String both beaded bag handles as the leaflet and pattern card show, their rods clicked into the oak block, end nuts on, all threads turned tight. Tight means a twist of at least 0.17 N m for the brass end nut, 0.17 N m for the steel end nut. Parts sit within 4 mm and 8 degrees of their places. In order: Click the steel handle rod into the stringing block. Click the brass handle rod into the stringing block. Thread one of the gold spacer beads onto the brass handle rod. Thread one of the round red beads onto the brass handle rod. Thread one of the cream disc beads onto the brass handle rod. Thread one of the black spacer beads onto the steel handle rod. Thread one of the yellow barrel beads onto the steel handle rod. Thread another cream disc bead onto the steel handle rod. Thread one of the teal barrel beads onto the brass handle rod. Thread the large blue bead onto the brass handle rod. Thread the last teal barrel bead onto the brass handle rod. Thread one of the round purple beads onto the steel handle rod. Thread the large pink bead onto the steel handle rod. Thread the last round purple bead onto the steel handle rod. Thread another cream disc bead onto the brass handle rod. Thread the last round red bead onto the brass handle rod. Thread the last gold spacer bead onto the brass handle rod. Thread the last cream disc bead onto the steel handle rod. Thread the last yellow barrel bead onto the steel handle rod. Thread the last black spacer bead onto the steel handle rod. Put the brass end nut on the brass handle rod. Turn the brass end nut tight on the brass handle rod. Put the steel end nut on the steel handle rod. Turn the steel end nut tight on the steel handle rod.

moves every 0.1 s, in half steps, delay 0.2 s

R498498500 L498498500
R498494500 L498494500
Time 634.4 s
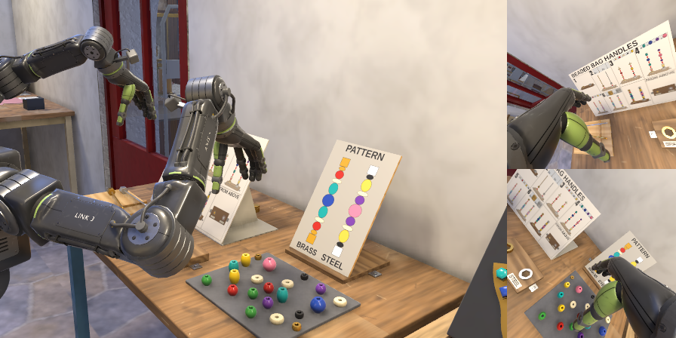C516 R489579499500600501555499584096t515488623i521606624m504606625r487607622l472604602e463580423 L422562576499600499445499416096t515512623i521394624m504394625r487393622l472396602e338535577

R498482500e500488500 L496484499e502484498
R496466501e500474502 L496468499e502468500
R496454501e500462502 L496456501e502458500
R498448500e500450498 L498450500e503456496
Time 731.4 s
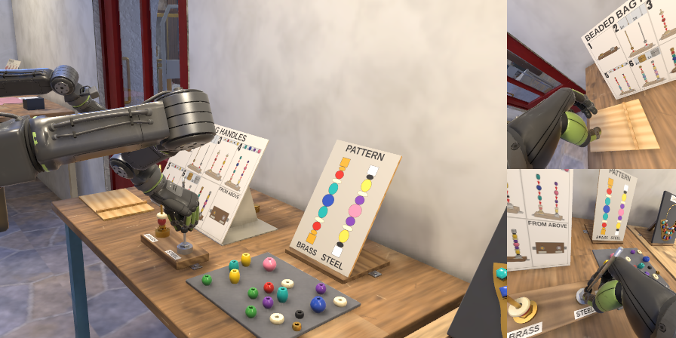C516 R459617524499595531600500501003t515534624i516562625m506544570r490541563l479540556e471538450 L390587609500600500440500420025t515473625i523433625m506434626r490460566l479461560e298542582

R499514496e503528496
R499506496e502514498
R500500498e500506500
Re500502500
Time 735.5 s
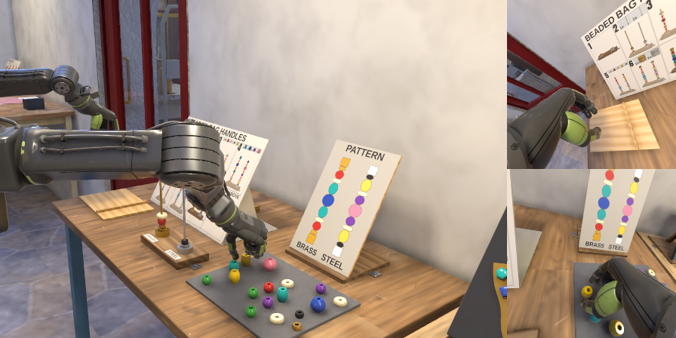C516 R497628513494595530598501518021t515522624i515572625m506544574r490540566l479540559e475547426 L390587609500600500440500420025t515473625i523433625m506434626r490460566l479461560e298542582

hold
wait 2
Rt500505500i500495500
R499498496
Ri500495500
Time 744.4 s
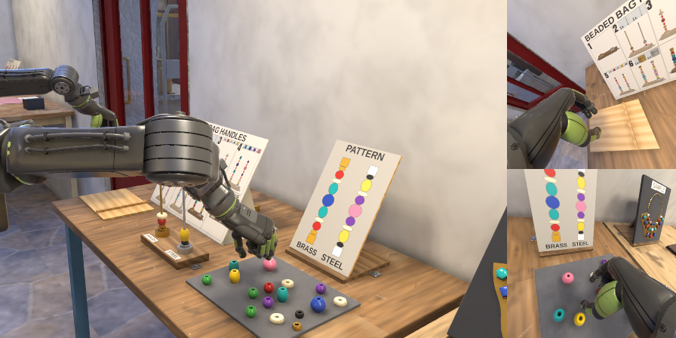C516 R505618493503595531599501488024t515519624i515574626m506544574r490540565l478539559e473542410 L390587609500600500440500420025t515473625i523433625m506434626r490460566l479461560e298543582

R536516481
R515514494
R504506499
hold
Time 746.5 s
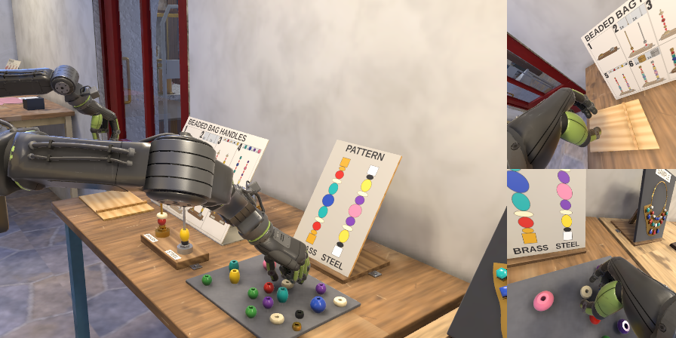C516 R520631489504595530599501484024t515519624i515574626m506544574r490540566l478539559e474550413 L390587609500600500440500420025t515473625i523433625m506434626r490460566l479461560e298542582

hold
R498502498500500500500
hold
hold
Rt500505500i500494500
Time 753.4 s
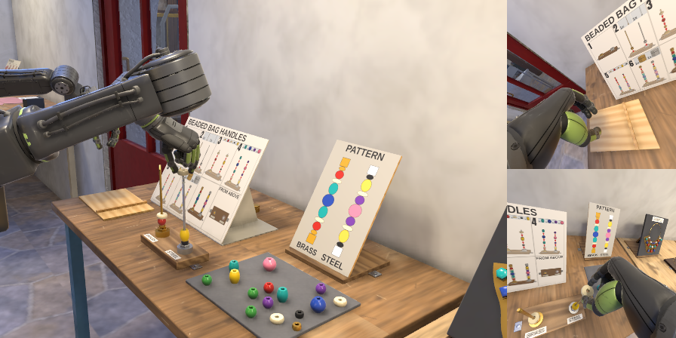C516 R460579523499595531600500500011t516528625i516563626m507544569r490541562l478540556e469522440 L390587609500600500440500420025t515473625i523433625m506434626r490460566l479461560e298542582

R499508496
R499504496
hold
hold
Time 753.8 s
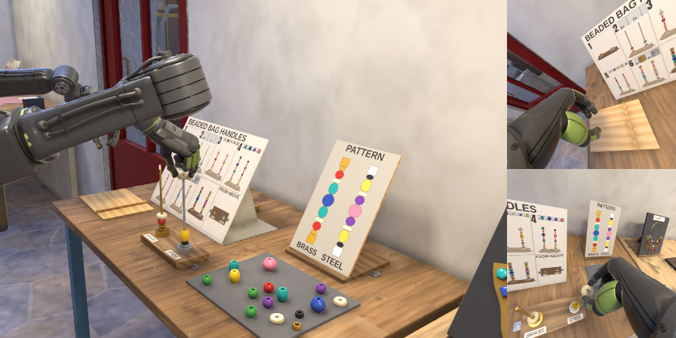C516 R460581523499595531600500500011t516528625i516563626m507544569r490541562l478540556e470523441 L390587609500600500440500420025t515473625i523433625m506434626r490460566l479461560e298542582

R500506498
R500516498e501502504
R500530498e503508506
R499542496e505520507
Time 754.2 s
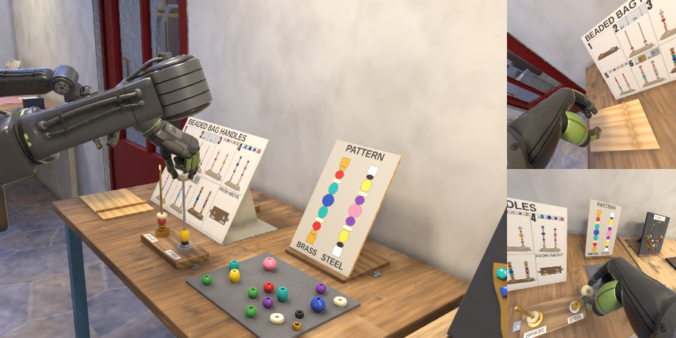C516 R460583523499595531600501500011t516528625i516563626m507544569r490541562l478540556e470524441 L390587609500600500440500420025t515473625i523433625m506434626r490460566l479461560e298542582

R499552496e506526511
R499552496
R499552496
R499554496
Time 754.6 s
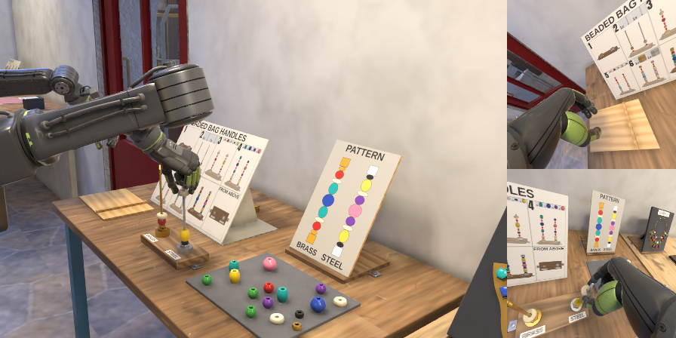C516 R460594523499595531600500500011t516528625i516563626m507544569r490541562l478540556e471529444 L390587609500600500440500420025t515473625i523433625m506434626r490460566l479461560e298542582

R500552498
R500550498
R499544496e501522510
R499538496e501516508
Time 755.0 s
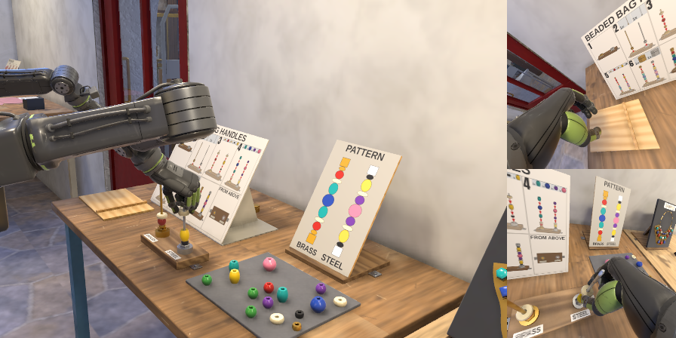C516 R460606523499595531600501501011t516528625i516563626m507544569r490541562l478540556e472536446 L390587609500600500440500420025t515473625i523433625m506434626r490460566l479461560e298542582

R500526498
R499514496
R499504496
hold
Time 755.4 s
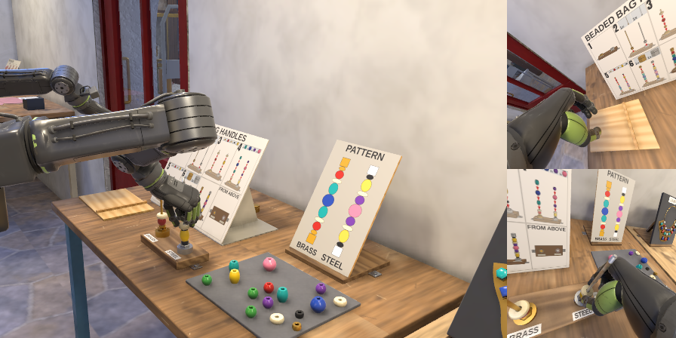C516 R460613523499595531600501500011t516528625i516563626m507544569r490541562l478540556e472539447 L390587609500600500440500420025t515473625i523433625m506434626r490460566l479461560e297542582

hold
Rt500502500i500498500
R499496496t499500500i500499500
R499494492t500498500i500502500
R500492486500498500500t500496500i500504500
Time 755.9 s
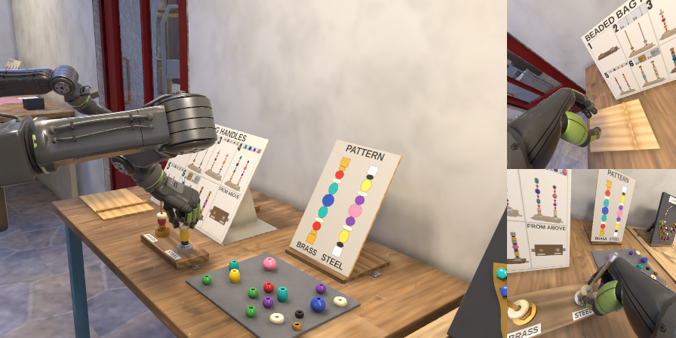C516 R460613523499595531600500501012t516527625i515564626m507544569r490541562l478540556e472539448 L390587609500600500440500420025t515473625i523433625m506434626r490460566l479461560e297542582

R505490475t500491500i500511500m500500501r500500501l500500501
R516490466502496500500t500494500i500509500m500500502r500500502
R535496459502490500500i499505499l500500502
R555506456500482500500t499500500m500500503r500500502e510498420
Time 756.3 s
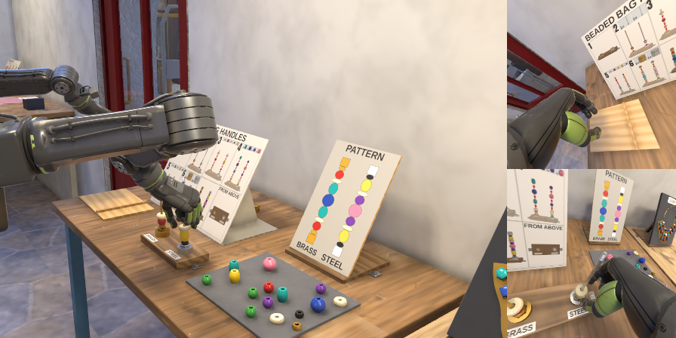C516 R461612519499595531600500502021t516521625i516571626m507544570r490541563l478540557e472539444 L390587609500600500440500420025t515473625i523433625m506434626r490460566l479461560e297542582

R569516455500478500500m500500503e506500408
R577520456500476500500r500499501l501499501e502508405
R579520453500476500500i500499500r500499501e496514410
R577518456502476500500e491524418
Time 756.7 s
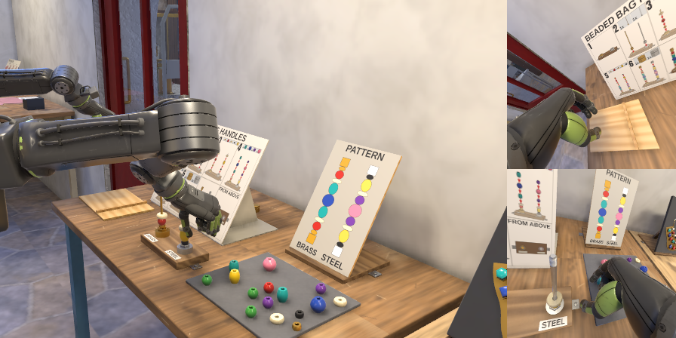C516 R474614510495595530599500516024t515520625i515574625m507544573r490541565l478540559e475539427 L390587609500600500440500420025t515473625i523433625m506434626r490460566l479461560e298542582

R566524463502480500500e491530435
R551526473502484500500e493522465
R530522486500490500500
R509516495500496500500
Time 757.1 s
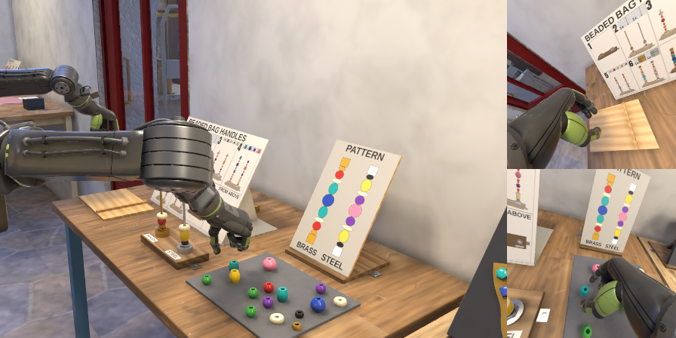C516 R489619502490595529595500532023t515520625i515573625m507544574r490540566l479539559e473543410 L390587609500600500440500420025t515473625i523433625m506434626r490460566l479461560e298542582

hold
R498500498
hold
hold
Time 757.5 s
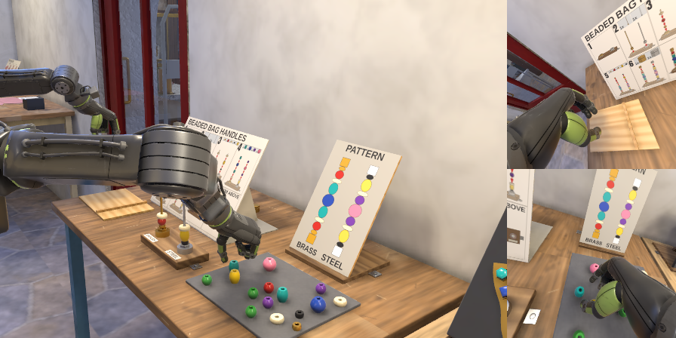C516 R492622501489595529594500535023t515520625i515573625m507544574r490540566l479539559e473545408 L390587609500600500440500420025t515473625i523433625m506434626r490460566l479461560e298543582

hold
hold
R498498500
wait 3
R499502504t500504499i500497499
R495508509m500500498r500500498l500500499
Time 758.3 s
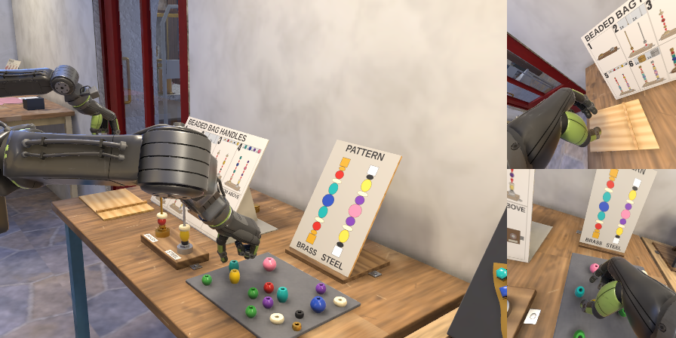C516 R492623501489595529594500535023t515520625i515573625m507544574r490540566l479539559e473545408 L390587609500600500440500420025t515473625i523433625m506434626r490460566l479461560e298543582

R494516513i500498500m499500500r499500500l501500500
R496522515m500500499r500500499l500500499
R495524511m500500499r500500499l500500499
R497520504t500498501i500501501m500500501r500500501l500500501
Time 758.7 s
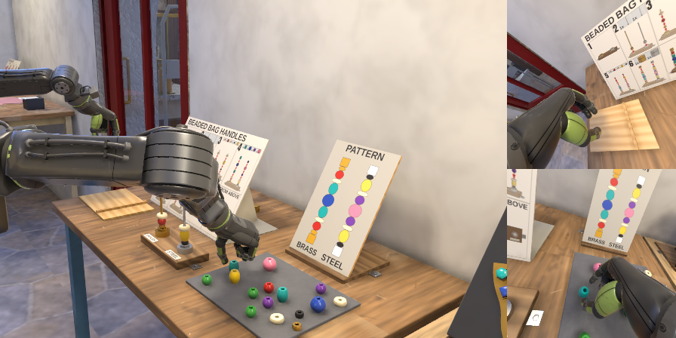C516 R491626504489595529594501535018t515524624i515571625m506544573r490540565l479539559e474547412 L390587609500600500440500420025t515473625i523433625m506434626r490460566l479461560e298543582

R498514500i500501500
R500506498
Rm500500501
hold
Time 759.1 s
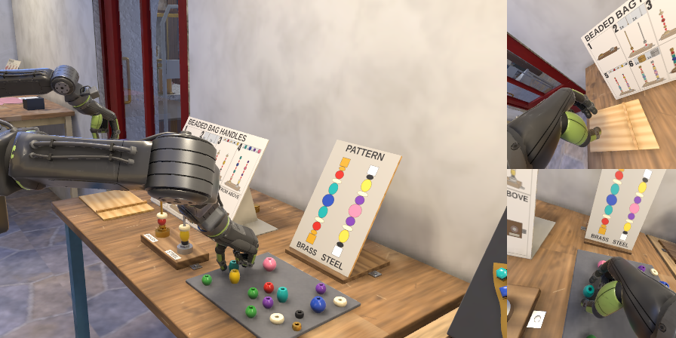C516 R491630505489595529594500535021t515522625i515572625m506544574r490540566l479539560e474549413 L390587609500600500440500420025t515473625i523433625m506434626r490460566l479461560e298543582

hold
Rt500506499i500496500
R499498496
Rt500506500i500496500
Ri500496500
Rt500503500i500496500
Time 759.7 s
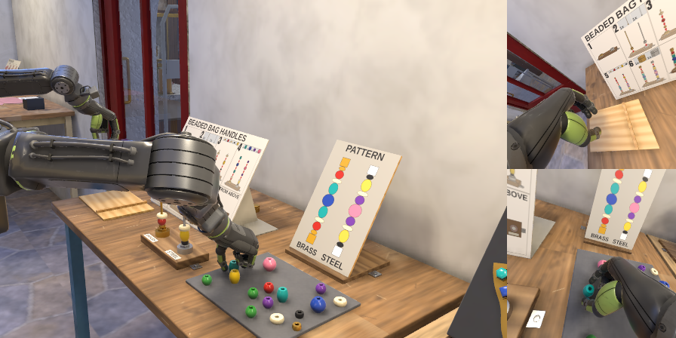C516 R491630504489595529594500535016t515526624i515569625m506543574r490540566l479539560e474549413 L390587609500600500440500420025t515473625i523433625m506434626r490460566l479461560e298543582

Rt500504500i500496500
Rt500504500i500496500
Rt500499500i500499500
Rt501504499i501495499m500500499r500500499l500500499
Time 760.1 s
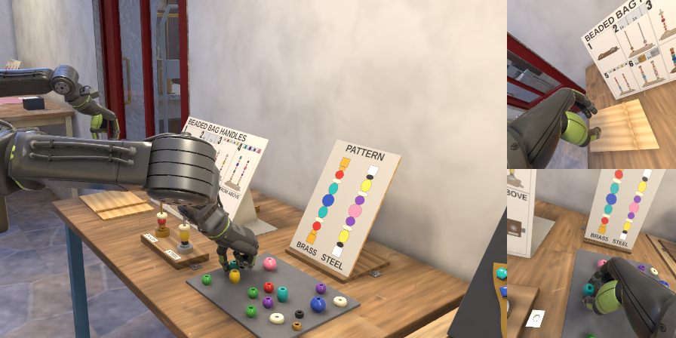C516 R491630504489595529594500535010t515530624i515566625m506543574r490540566l479539560e474549413 L390587609500600500440500420025t515473625i523433625m506434626r490460566l479461560e298543582

Rt501509497i501491497m500500497r500500497l500500497
Rt501513496i501488496l501500497
Rm500500497r500500497
Rt501513497i502489497m500500497r500500497l501501497
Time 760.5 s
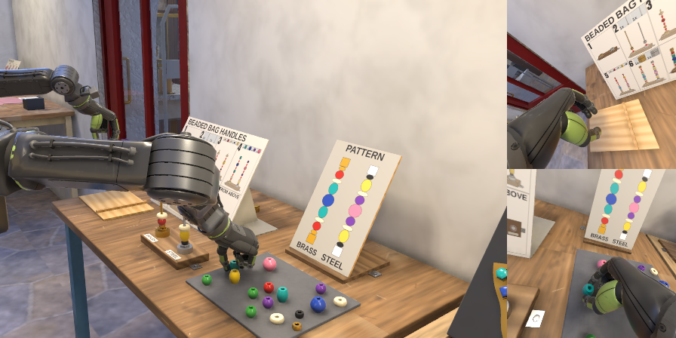C516 R491630504489595529594500535008t515530624i516564625m506543573r490540565l478539559e474549413 L390587609500600500440500420025t515473625i523433625m506434626r490460566l479461560e298543582

Rm500500497
Rm500500497r500500497l500500498
Rt501512496m500500497r500501497l500500498
hold
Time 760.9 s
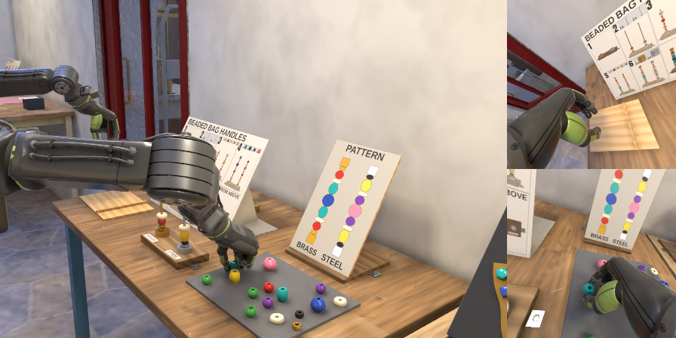C516 R491630504489595529594500535007t515531624i516564625m507544569r490540561l479540555e474549413 L390587609500600500440500420025t515473625i523433625m506434626r490460566l479461560e298543582

Rt501511497m500500497r500501498l500501498
R500490498t501509497i501490497m500500497r500501498
R498480500t502508498i501491498
R496464503i501492498m500501498r500501499l500501499e500480498
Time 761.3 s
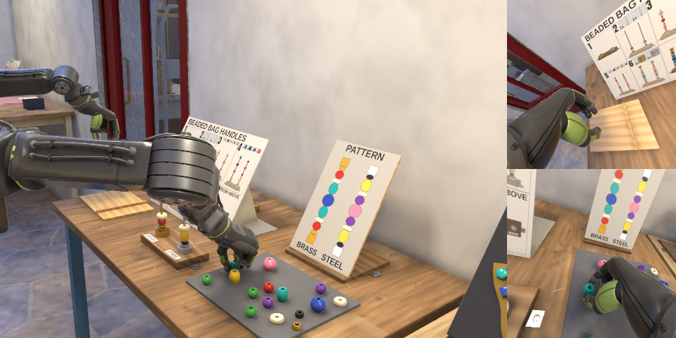C516 R491630504489595529594500535007t515532624i516564625m507544566r490541558l479540553e474549413 L390587609500600500440500420025t515473625i523433625m506434626r490460566l479461560e298543582

R493448509500502500500t501507498e500468500
R485432522500506500500r499501499e500466516
R476424531500510500500i501493498e501464522
R471416538500510500500m500500501
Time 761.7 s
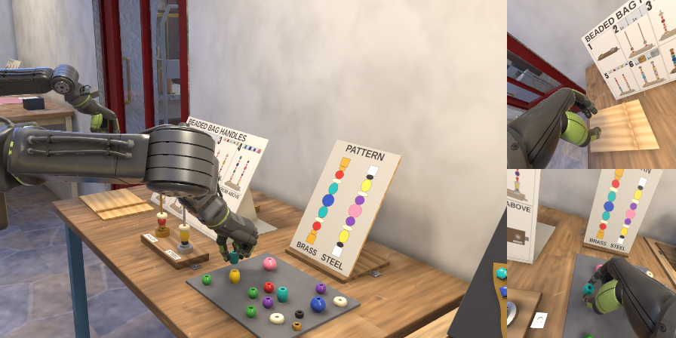C516 R490621506489595529594500534008t515531624i515564625m507545563r490542557l478541551e474543414 L390587609500600500440500420025t515473625i523433625m506434626r490460566l479461560e298542582

R469410542500510500500
R469418542498512500500t501507498
R469416542498512500500e495454551
R467418543500512500500e491450552
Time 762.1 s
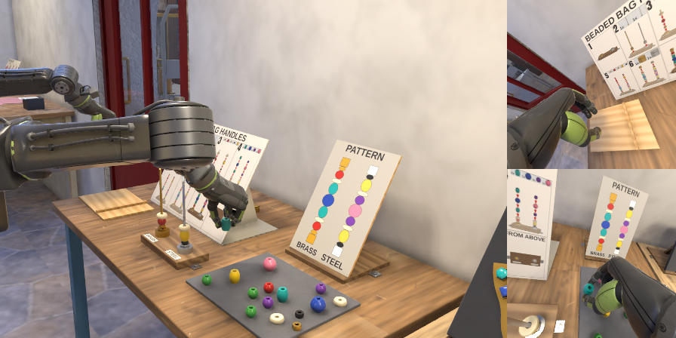C516 R484603515492595530597500526008t515531624i515564625m507545563r489542556l478542551e474535421 L390587609500600500440500420025t515473625i523433625m506434626r490460566l479461560e298542582

R463422541500512500500
R449436539500510500500
R434452537500510500500m500500501r500500501l501500501
R422466537500512500500e477466574
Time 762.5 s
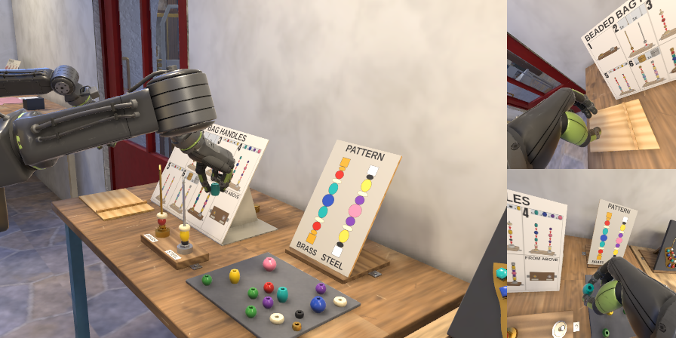C516 R476586524494595530599500517008t515531624i515564625m507545563r489542556l478542551e471525433 L390587609500600500440500420025t515473625i523433625m506434626r490460566l479461560e298542582

R414476536500512500500e470466581
R410478534500512500500
R411480532500510500500t501506499
R424484534500510500500
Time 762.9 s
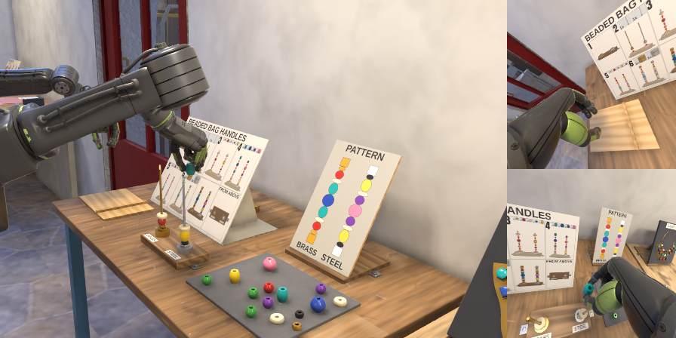C516 R460579532497595531600500509008t515531624i516564625m507545564r490542557l478542552e467519445 L390587609500600500440500420025t515473625i523433625m506434626r490460566l479461560e298542582

R442488532500508500500
R465494525
R488500514
R499500504
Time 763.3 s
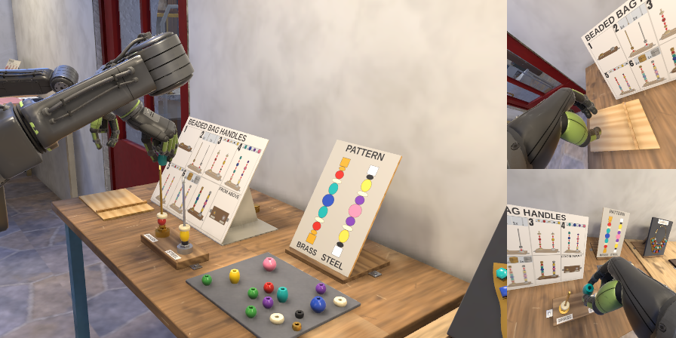C516 R444576540499595531600500502009t515531624i516564625m507545564r490542557l478542552e459516461 L389587609500600500440500420025t515473625i523433625m506434626r490460566l479461560e298542582

R500498498500500500500e495494505
hold
hold
R500498498
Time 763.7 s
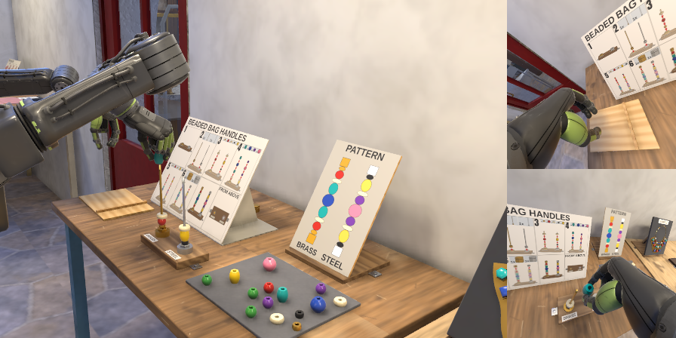C516 R442576542499595531600500501008t515531624i516564625m507545564r490542557l478542552e458516464 L390587609500600500440500420025t515473625i523433625m506434626r490460566l479461560e298542582

hold
hold
R501498496
hold
hold
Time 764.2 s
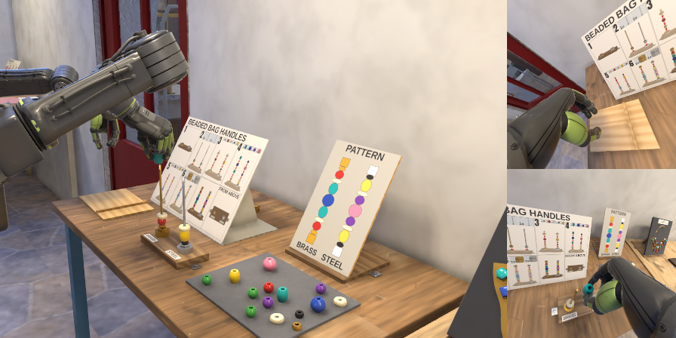C516 R442576542499595531600500501008t515531624i516564625m507545564r490542557l478542552e458516464 L390587609500600500440500420025t515473625i523433625m506434626r490460566l479461560e298542582

hold
R499498508
R498498518
R499500520
R500500516
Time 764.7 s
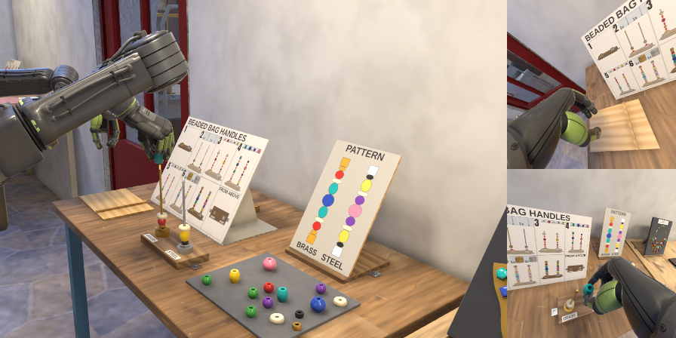C516 R442576543499595531600500501008t515531624i516564625m507545564r490542557l478542552e457516464 L390587609500600500440500420025t515473625i523433625m506434626r490460566l479461560e298542582

R499502508
R500504502
R500506498
R500508498
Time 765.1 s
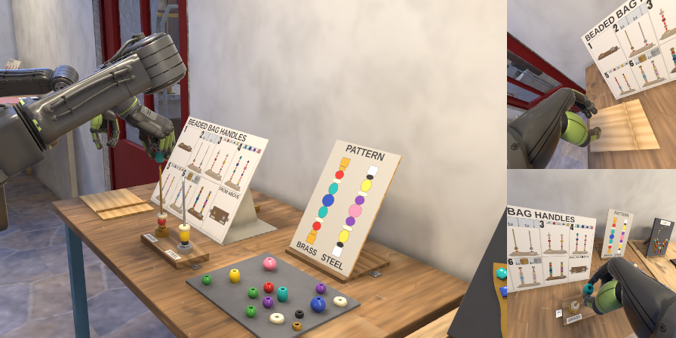C516 R442577547499595530600500501008t515531624i516564625m507545564r490542557l478542552e456517468 L390587609500600500440500420025t515473625i523433625m506434626r490460566l479461560e298542582

R500510498
R499510496
hold
hold
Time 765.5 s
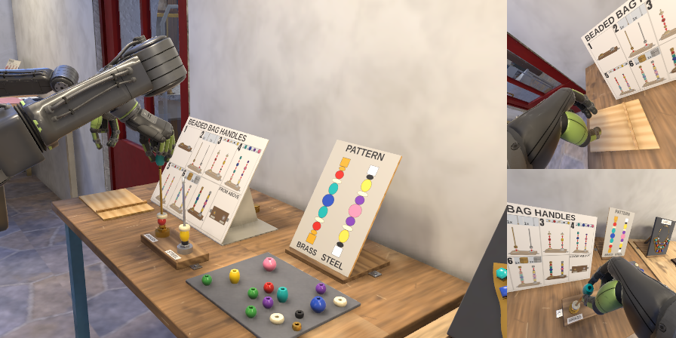C516 R442579547499595531600500501008t515531624i516564625m507545564r490542557l478542552e456518468 L390587609500600500440500420025t515473625i523433625m506434626r490460566l479461560e298542582

hold
R500508498
R500520498
R500540498
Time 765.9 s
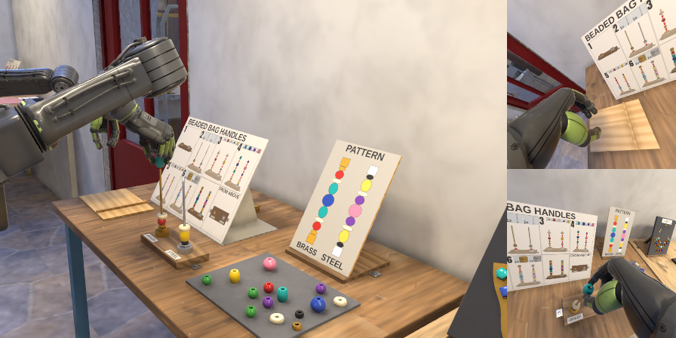C516 R442580547499595531600500501009t515531624i516564625m507545564r490542557l478542552e456519468 L390587609500600500440500420025t515473625i523433625m506434626r490460566l479461560e298542582

R499556496e502526514
R499566496e500530516
R499566496e500538518
R499566496e502540516
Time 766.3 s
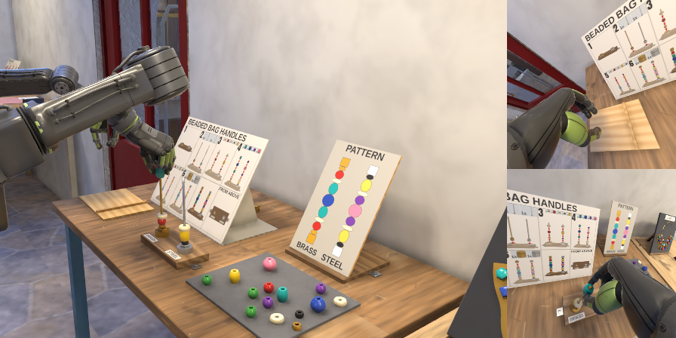C516 R442589547499595531600500501009t515531624i516564625m507545564r490542557l478542552e457523470 L390587609500600500440500420025t515473625i523433625m506434626r490460566l479461560e298542582

R499564496e506550513
R499556496e509558509
R499542496
R500524498
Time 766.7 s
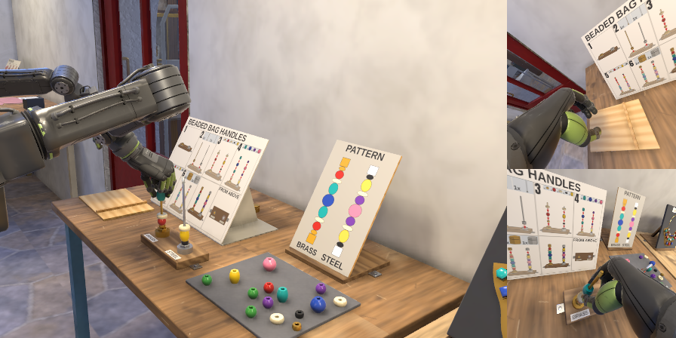C516 R442606547499595530600500501009t515531624i516564625m507545564r490542557l478542552e458535474 L390587609500600500440500420025t515473625i523433625m506434626r490460566l479461560e298542582

R500512498e502524502
hold
hold
hold
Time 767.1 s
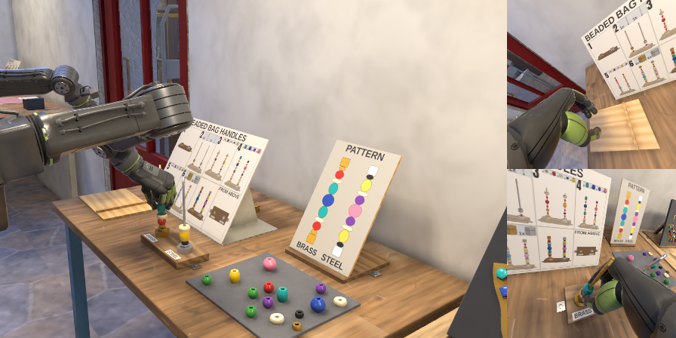C516 R441611547499595531600500501009t515530624i516564625m507545564r490542557l478542552e459539474 L390587609500600500440500420025t515473625i523433625m506434626r490460566l479461560e298542582

hold
Rt500504499i500497499
R499496496t500501500i500499500
R501494492t500498500i500502500
R500492484t500495500i500504500
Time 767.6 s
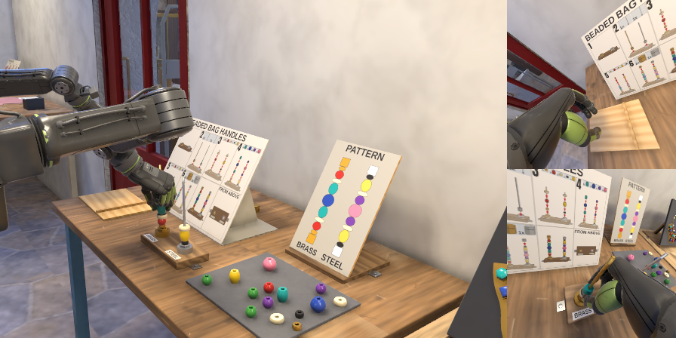C516 R442611547499595531600500501009t515530624i515564625m507545564r490542557l478542552e459540474 L390587609500600500440500420025t515473625i523433625m506434626r490460566l479461560e298542582

R498486466t500488500i500511500m500500502r500500502l500499502
R493484450m500499505l500498504
R485486431m500499507r501497504l500500503
R483492418m500500506r500497504l501499505e518486465
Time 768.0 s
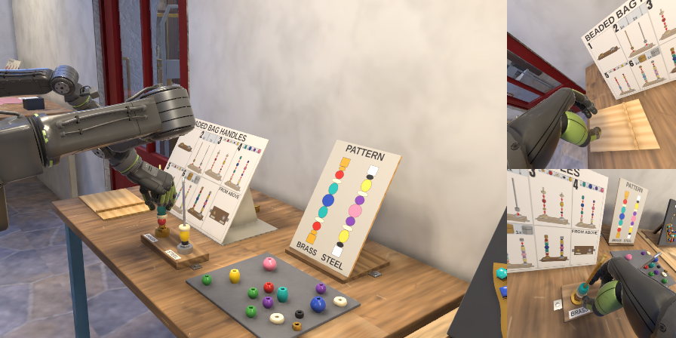C516 R441610544499595531600500501017t515525625i515569625m507545565r490542558l478541553e460539472 L390587609500600500440500420025t515473625i523433625m506434626r490460566l479461560e298542582

R501496415m500500504r500498504
R525498418m500500503
R550500421r500500502
R567500427e533492401
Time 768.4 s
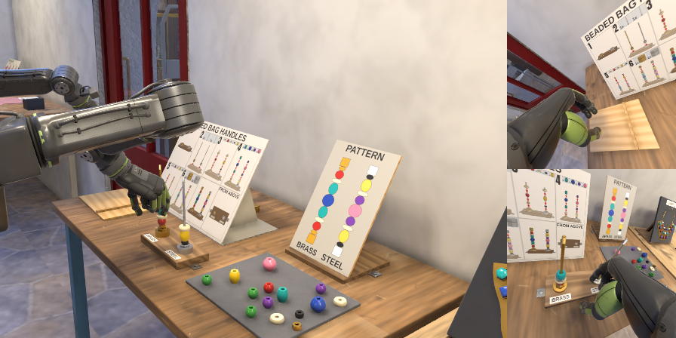C516 R440608527500595531600500501027t515518625i515576625m507544572r490539563l479540558e465536463 L389587609500600500440500420025t515473625i523433625m506434626r490460566l479461560e298542582

R575500427r500501501l500500501e528490389
R577498429r500501501e521496382
R575498429r500501501e509502386
R573498430e501504385
